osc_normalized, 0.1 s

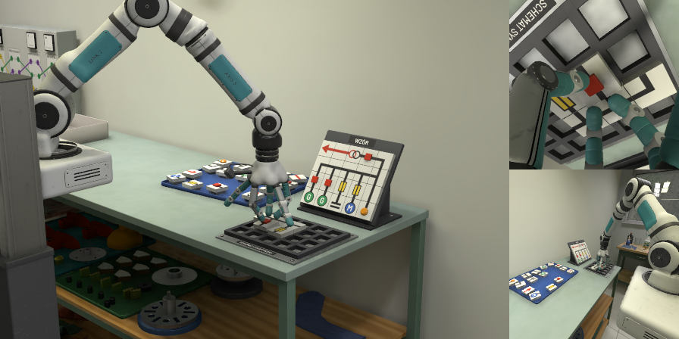R 476 -342 920, 0 0 -100, 100 1 0, 29, tips 0 -22 146, 113 -36 129, 14 19 146, -14 19 146, -112 -36 130. Base. Camera -882 -1652 1574, 68 68 -27, 70 -71 -1

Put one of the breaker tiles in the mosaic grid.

[0.001, 0.000, -0.013, 0.000, 0.000, 0.000, 0.69, 0.000, 0.020, -0.010, -0.008, 0.001, 0.002, -0.010, -0.011, -0.010, 0.011, -0.020, -0.010, 0.000, 0.000, 0.000, 0.000, 0.000, 0.000]
